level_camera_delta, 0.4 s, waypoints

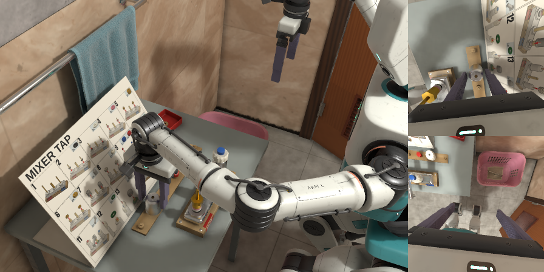R 267 673 1026, 0 100 0, 45 0 89, 128. L -98 890 687, 0 100 0, -91 0 41, 55. Camera 942, 3 69 73, 100 -4 0

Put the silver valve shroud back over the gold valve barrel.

R500500500 L499508500500500500460
